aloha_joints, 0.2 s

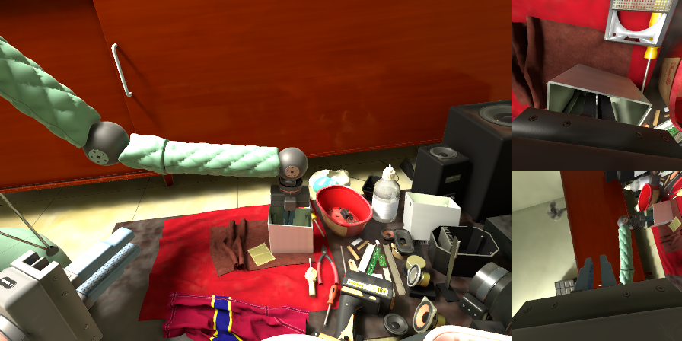R joints -9 5 15 123 89 -73 26, 591 -212 491, 51 86 0, 0 0 -100, 14. L joints 29 7 -12 55 11 -87 90, 831 269 84, -9 3 -100, 99 -9 -9, 5. Torso joints 304. Camera 756 -497 749, -1 85 -52, 99 -6 -10
[0.498, 0.126, -0.210, 0.964, 0.186, -1.522, 1.578, 0.04, -0.152, 0.079, 0.264, 2.143, 1.546, -1.266, 0.460, 0.13, 0.304]

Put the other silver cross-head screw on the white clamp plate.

[0.503, 0.121, -0.210, 0.923, 0.182, -1.482, 1.572, 0.00, -0.152, 0.079, 0.265, 2.143, 1.546, -1.266, 0.460, 0.13, 0.304]
